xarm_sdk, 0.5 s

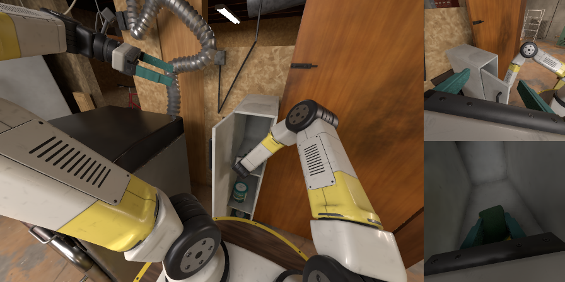R 720 100 860, 91 0 -41, 0 -100 0, 46. L 365 363 1380, 57 -72 -38, -82 -53 -23, 110. Camera -53 37 1426, 80 33 -51, 38 -92 0
right.set_servo_cartesian([719.9, 100.1, 859.8, 179.7, -66.0, 0.1])
right.set_gripper_position(357)
left.set_servo_cartesian([365.3, 363.4, 1379.8, -148.7, -63.3, -85.8])
left.set_gripper_position(850)

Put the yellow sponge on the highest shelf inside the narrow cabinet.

right.set_servo_cartesian([719.9, 100.8, 859.7, 179.5, -66.0, 0.1])
right.set_gripper_position(666)
left.set_servo_cartesian([365.1, 363.4, 1379.8, -148.6, -63.3, -85.9])
